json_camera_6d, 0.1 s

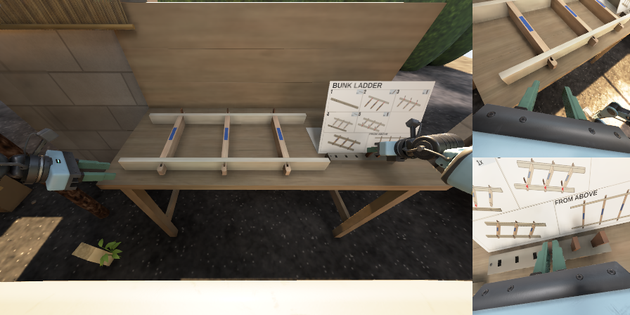R 562 -31 650, 1 -1 100, 100 0 -1, 7. L -395 41 482, 51 11 86, 70 52 -48, 46. Base. Head 0 48. Camera 529, 0 -67 -74
{"right": {"position": [0.562, -0.031, 0.650], "rotation": [0.005, -1.000, -0.005, 1.000, 0.005, -0.011], "gripper": 0.007}, "left": {"position": [-0.395, 0.041, 0.482], "rotation": [0.500, -0.846, -0.188, 0.704, 0.523, -0.481], "gripper": 0.046}, "base": [0.000, 0.000, 0.000], "head": [-0.002, 0.839]}

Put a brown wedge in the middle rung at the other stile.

{"right": {"position": [0.563, -0.035, 0.647], "rotation": [0.004, -1.000, -0.006, 1.000, 0.004, -0.014], "gripper": 0.000}, "left": {"position": [-0.395, 0.041, 0.482], "rotation": [0.500, -0.846, -0.188, 0.704, 0.523, -0.481], "gripper": 0.046}, "base": [0.000, 0.000, 0.000], "head": [-0.003, 0.839]}
